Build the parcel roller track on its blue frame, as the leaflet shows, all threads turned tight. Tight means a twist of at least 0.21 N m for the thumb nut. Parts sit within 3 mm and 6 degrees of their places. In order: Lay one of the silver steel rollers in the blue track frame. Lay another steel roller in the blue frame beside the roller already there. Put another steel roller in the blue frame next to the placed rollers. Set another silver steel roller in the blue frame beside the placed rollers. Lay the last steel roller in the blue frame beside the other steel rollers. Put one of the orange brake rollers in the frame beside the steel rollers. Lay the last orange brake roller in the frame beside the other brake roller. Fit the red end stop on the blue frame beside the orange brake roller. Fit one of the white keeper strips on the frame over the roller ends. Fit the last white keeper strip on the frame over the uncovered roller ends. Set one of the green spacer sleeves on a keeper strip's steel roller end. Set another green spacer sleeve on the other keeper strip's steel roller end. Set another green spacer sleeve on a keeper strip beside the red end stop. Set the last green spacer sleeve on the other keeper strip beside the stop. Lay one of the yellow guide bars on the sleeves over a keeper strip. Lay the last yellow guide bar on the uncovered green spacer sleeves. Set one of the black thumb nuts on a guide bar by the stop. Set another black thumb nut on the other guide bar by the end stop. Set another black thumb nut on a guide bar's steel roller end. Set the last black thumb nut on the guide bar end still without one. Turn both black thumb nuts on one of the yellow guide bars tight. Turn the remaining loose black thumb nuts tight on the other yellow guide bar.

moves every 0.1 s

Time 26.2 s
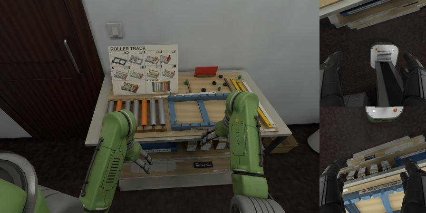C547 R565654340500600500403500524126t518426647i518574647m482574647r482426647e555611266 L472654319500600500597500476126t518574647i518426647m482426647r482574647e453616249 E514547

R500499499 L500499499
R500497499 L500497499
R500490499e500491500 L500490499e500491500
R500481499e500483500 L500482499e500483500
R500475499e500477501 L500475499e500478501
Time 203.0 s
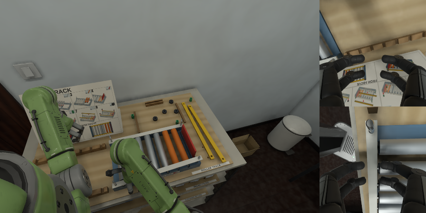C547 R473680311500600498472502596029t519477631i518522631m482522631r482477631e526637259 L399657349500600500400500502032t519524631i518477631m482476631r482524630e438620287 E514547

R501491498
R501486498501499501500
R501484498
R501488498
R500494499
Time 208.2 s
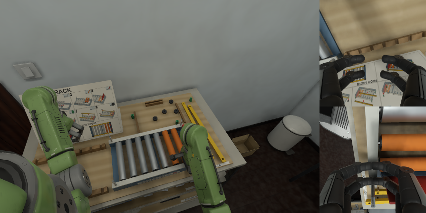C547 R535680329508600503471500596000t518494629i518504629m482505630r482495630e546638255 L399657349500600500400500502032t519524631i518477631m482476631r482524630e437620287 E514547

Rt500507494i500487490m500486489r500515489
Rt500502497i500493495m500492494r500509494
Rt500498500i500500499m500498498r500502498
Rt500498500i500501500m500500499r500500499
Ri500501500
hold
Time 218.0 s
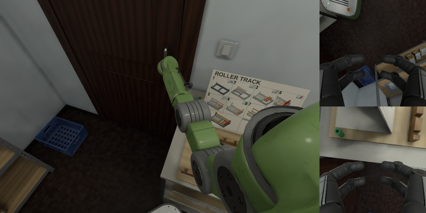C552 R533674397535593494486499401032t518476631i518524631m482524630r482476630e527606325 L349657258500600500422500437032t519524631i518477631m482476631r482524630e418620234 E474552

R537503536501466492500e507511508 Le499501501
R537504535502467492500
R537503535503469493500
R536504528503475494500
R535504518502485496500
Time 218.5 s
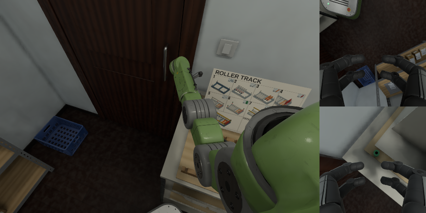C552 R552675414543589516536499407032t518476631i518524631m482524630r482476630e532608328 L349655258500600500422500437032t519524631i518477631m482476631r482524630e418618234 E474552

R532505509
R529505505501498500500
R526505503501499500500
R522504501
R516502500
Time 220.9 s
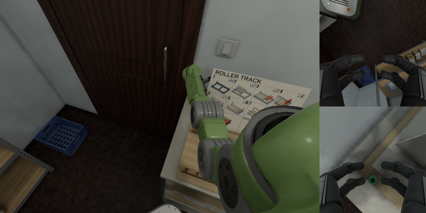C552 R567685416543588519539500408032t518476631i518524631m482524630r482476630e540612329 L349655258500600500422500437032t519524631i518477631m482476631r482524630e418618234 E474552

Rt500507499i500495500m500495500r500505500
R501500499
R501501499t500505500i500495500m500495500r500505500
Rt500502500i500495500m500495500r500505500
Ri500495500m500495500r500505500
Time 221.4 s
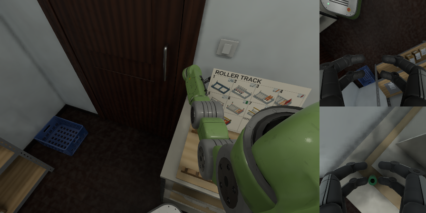C552 R567686416543588519539500408019t518483631i518518631m482518630r482482630e540612330 L349655258500600500422500437032t519524631i518477631m482476631r482524630e418618234 E474552

Rt500502500
Rt500503500
Rt500502498i500494497m500494497r500506497
Rt500506495i500487492m500486492r500514492
Rt500509494i500483490m500482489r500518489
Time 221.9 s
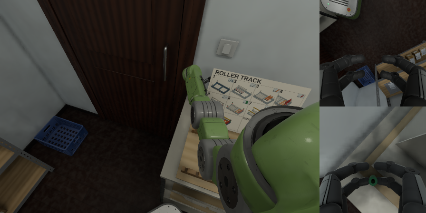C552 R567686416543588519539500408003t518488627i518507626m482514630r482486629e540612330 L349655258500600500422500437032t519524631i518477631m482476631r482524630e418618234 E474552

Rt500506497i500490494m500485491r500514492
Rt500496504i500510506m500500501r500500501
Rr500499502
R499499498
R493496497
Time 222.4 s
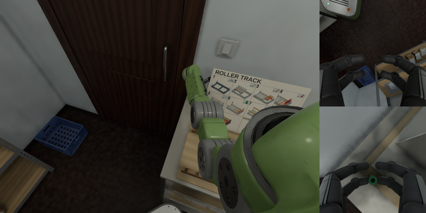C552 R567686416543588519539500408011t518486630i518513630m482515631r482484631e540612329 L349655258500600500422500437032t519524631i518477631m482476631r482524630e418618234 E474552

R486494495r500501500
R478494494
R471496492
R470491491500499500500r500502499
R470486489500498500500m500498499
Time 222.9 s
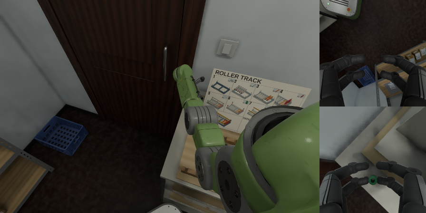C552 R555683413543588519540500408012t518486630i518514630m482515631r482484632e535613325 L349655258500600500422500437032t519524631i518477631m482476631r482524630e418618234 E474552

R466484483500494500500r500503499
R460487476499490500500
R456489472499488500500
R455490472500487500500
R454491472500487500500m500497499r500503498
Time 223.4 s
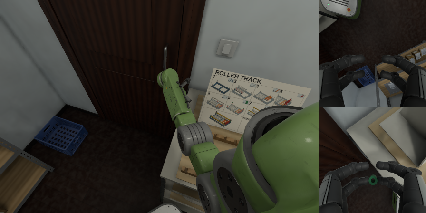C552 R532676401539588528557501418012t518486630i518514630m482515631r482485631e528617311 L349655258500600500422500437032t519524631i518477631m482476631r482524630e418618235 E474552

R455490472499487500500
R455490472499487500500e492499476
R455490472499487501500e492499477
R455490473500487501500e493499480
R456491472500487500500e493499482 Le500501500
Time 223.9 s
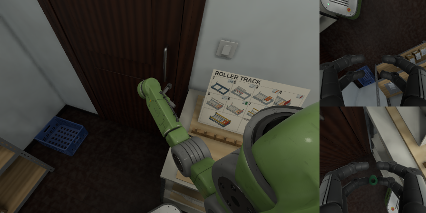C552 R507672387531588536575501434012t518486630i518514630m482515631r482486630e524620297 L349657258500600500422500437032t519524631i518477631m482476631r482524630e418620235 E474552

R455490472500487500500m500496498
R456490473499488500500
R458491475499488501500
R462491477499489501500
R471494481500491500500
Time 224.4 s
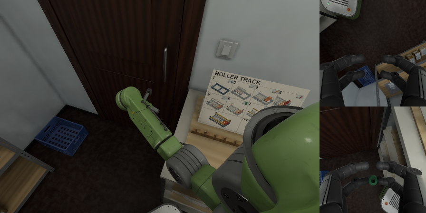C552 R485667374523588541587500451012t518486630i518514630m482515631r482485631e521619290 L349657258500600500422500437032t519524631i518477631m482476631r482524630e418620235 E474552

R481495487500494500500m500496498
R491498493
R498499498499499501500
hold
R502499500
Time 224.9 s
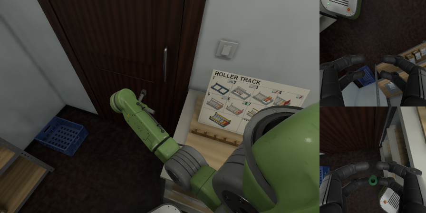C552 R481667372521588542589500455012t518486630i518514630m482515631r482485631e520619289 L349657258500600500422500437032t519524631i518477631m482476631r482524630e418620235 E474552

hold
Rm500496498r500503499
hold
R502500500
hold
hold
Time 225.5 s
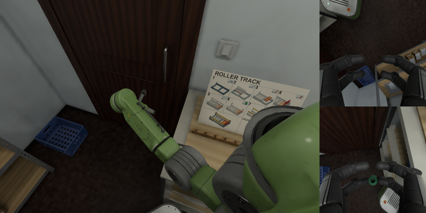C552 R481667372521588542589500455012t518486630i518514630m482515630r482485631e520619289 L349657258500600500422500437032t519524631i518477631m482476631r482524630e418620235 E474552

hold
Rr500504499 B499498499
B494491494
Rm500495499 B487481486
B479470479
B473461473
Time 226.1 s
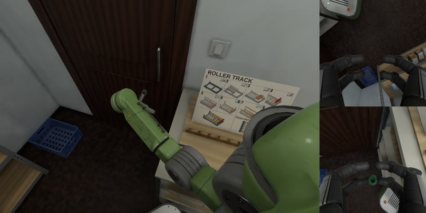C552 R483667371522588542589499455012t518486630i518514630m482514631r482485631e524619288 L351658258501600500422500437032t519524631i518477631m482476631r482524630e422620234 E474552

Rr500504498 B467454468
Rm500496498 B463449464
B462446462
Rm500496497 B462447462
B465449464
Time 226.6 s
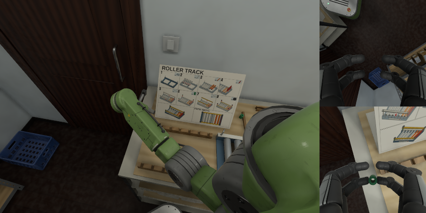C552 R481667372521588542589500455012t518486630i518514630m482514631r482485631e523619288 L349656258500600500422500437032t519524631i518477631m482476631r482524630e421620235 E474552

B468453467
B473459472
Rr500504498 B479468478
B485479485
B492490492
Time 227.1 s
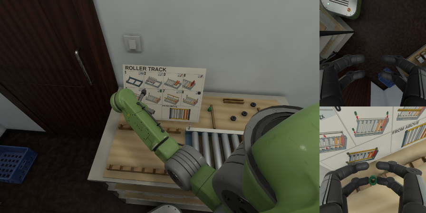C552 R479667371520589542589501455012t518486630i518514630m482514630r482485631e516619288 L347656258499600499422499437032t519524631i518477631m482476631r482524630e415620234 E474552

hold
Rr500504498 B499499499
B498497498
B498494496
Rr500504498 B497492495
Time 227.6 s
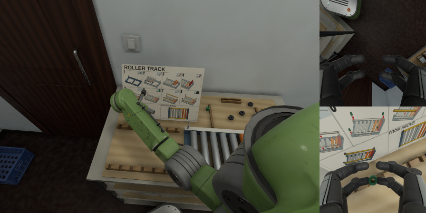C552 R482667372522588542589500455012t518486630i518514630m482514630r482485631e522619289 L350658258500600500422500437032t519524631i518477631m482476631r482524630e420620235 E474552

Rr500504497 B497490494
B496489494
B497490495
B497492495
B498493496
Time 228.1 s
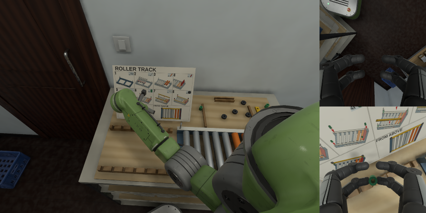C552 R480666372521588542589500455012t518486630i518514630m482514630r482486630e519619289 L348657258500600500422500437032t519524631i518477631m482476631r482524630e417620235 E474552

B499494496
Rr500504499 B500496498
hold
hold
Rr500505499
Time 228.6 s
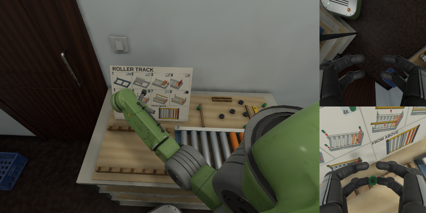C552 R481667372521588542589500455012t518486630i518514630m482514630r482485630e519619290 L349657258500600500422500437032t519524631i518477631m482476631r482524630e418620236 E474552

hold
hold
hold
hold
hold
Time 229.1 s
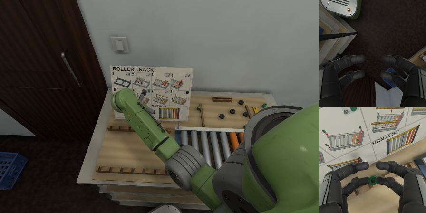C552 R481667372521588542589500455012t518486630i518514630m482514630r482486631e520619290 L349657259500600500422500437032t519524631i518477631m482476631r482524630e418620236 E474552

hold
hold
hold
Rm500496499
hold
hold
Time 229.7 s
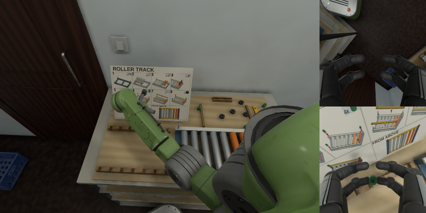C552 R481666372521588542589500455012t518486630i518514630m482515631r482486631e520619290 L349657259500600500422500437032t519524631i518477631m482476631r482524630e418620236 E474552

Rr500504498
Rm500495498
hold
hold
Rm500495497
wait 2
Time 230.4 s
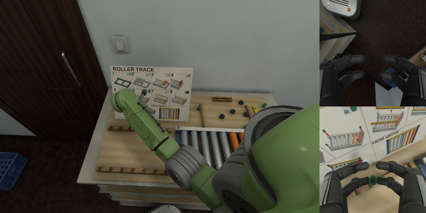C552 R481666372521588542589500455012t518486630i518514630m482514631r482486631e520619290 L349657259500600500422500437032t519524631i518477631m482476631r482524630e418620236 E474552

hold
Rr500504497
hold
hold
Rr500504498
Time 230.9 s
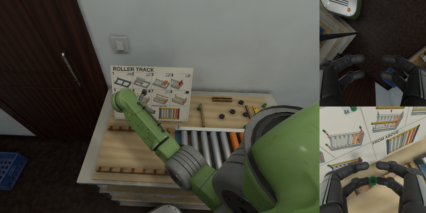C552 R481666372521588542589500455012t518486630i518514630m482514630r482486630e520619290 L349657259500600500422500437032t519524631i518477631m482476631r482524630e418620236 E474552

R501500501500501500500
R502499501500509500500
R503499501500519500500
R503499501500527500500r500504499
R503498503500532500500
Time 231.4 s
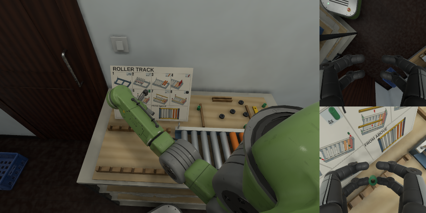C552 R482666372530588536576500435012t518486630i518514630m482514630r482485630e516617294 L349657259500600500422500437032t519524631i518477631m482476631r482524630e418620236 E474552

R502498503500534500500
R501498503500535500500
R501498503500535500500
R501498502500535501500
R500499501499534501500
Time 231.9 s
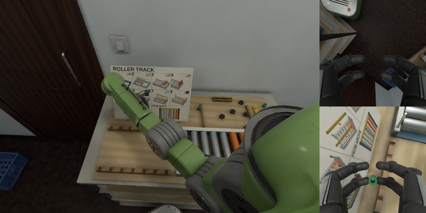C552 R483665372546588508516501401012t518486630i518514630m482514630r482485630e506609308 L349657259500600500422500437032t519524631i518477631m482476631r482524630e419620236 E474552

R500498501499534500500m500496498
R499498501500534500500r500505498
R499498501500535500500
R498498500500535501500m500496499
R499498500500534501500r500505499
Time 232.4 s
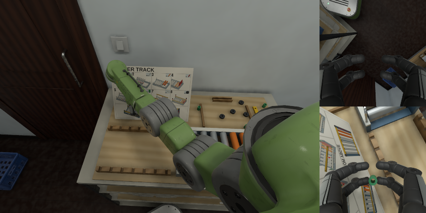C552 R482664372542588479454501411012t518486630i518514630m482515631r482486630e501601322 L349657259500600500422500437032t519524631i518477631m482476631r482524630e419620236 E474552

R501499499500534500500
R502498500500534500500m500495498e506491516
R504498500500535501500
R506498499500535501500
R508498499500535501500
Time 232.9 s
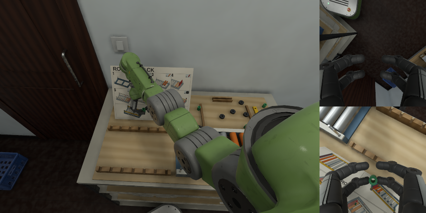C552 R483663370521588458410500456012t518486630i518514630m482515631r482486631e506599330 L349657259500600500422500437032t519524631i518477631m482476631r482524630e419620236 E474552

R511498498500534500500r500504497
R515498497500534500500
R518498496500535500500m500495497
R523498495499535500500
R526498492499535500500
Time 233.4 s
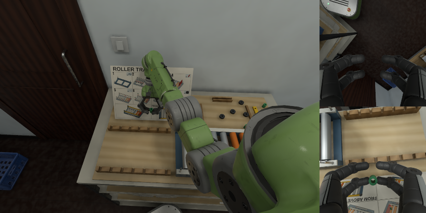C552 R491662368492588454402501518012t518486630i518514630m482514631r482486630e519602326 L349657259500600500422500437032t519524631i518477631m482476631r482524630e418620236 E474552

R530498490500534500500
R533498488500534500500
R537498485499535500500
R541499483499534500500e528515459
R542499482499532500500e524510457 Le499501500
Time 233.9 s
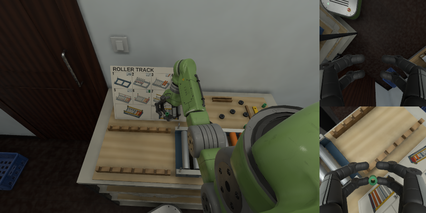C552 R508660361466589469432500573012t518486630i518514630m482514630r482486630e535612307 L349657259500600500422500437032t519524631i518477631m482476631r482524630e418620236 E474552

R539499482499529500500r500505499e519510460
R531500485499523500500e512510468
R522501490499516500500
R511501496
R503502500498502500500
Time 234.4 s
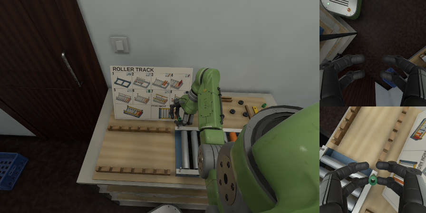C552 R520659356457588480457499590012t518486630i518514630m482514630r482486631e541616293 L349657259500600500422500437032t519524631i518477631m482476631r482524630e418620236 E474552

hold
R501501501
Rr500505497
hold
hold
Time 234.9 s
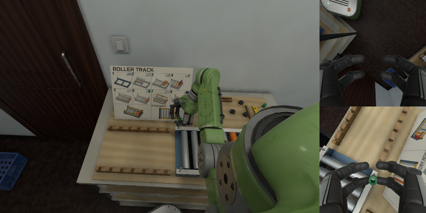C552 R520659355457588479457501590012t518486630i518514630m482514630r482486631e541615293 L349657259500600500422500437032t519524631i518477631m482476631r482524630e418620236 E474552

hold
R500501502
R500502503r500504498
R500502503m500495498
hold
